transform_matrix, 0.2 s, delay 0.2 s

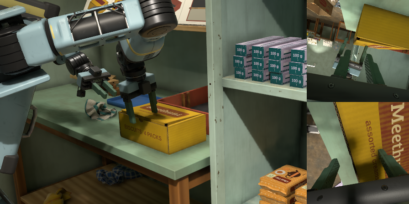R 433 -39 103, 14 3 -99, 94 30 14, 80. L 375 137 142, 28 -87 -41, 95 31 -1, 30. Base. Camera -43 -1342 521, 35 90 -26, 92 -38 -6
right matrix: -0.305 0.942 0.141 0.433 0.952 0.304 0.032 -0.039 -0.013 0.144 -0.989 0.103; gripper: 0.080
left matrix: -0.139 0.951 0.277 0.375 0.384 0.310 -0.870 0.137 -0.913 -0.014 -0.408 0.142; gripper: 0.030
base: 0.000 0.000 0.000

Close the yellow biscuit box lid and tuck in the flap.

right matrix: -0.304 0.942 0.140 0.433 0.952 0.303 0.031 -0.039 -0.013 0.143 -0.990 0.092
left matrix: -0.139 0.951 0.277 0.375 0.384 0.310 -0.870 0.136 -0.913 -0.015 -0.408 0.142
